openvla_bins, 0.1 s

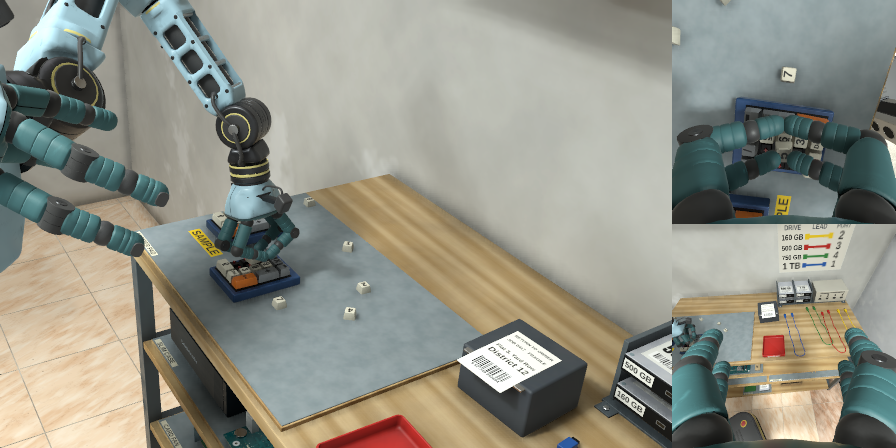R -156 -34 555, 76 26 60, 46 45 -77, 112, tips 19 -66 131, 19 66 131, -19 66 131, -19 -66 131. L -116 60 1242, 8 94 32, -77 27 -58, 0, tips 19 6 108, 19 -7 108, -19 -11 109, -19 11 109. Base. Camera 705, 5 -88 -48

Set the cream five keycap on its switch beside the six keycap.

128 128 128 128 128 128 255 128 128 128 128 128 128 128 128 128 128 128 128 127 128 129 127 133 131 0 128 128 128 128 128 128 128 128 128 128 128 128 128 128 128
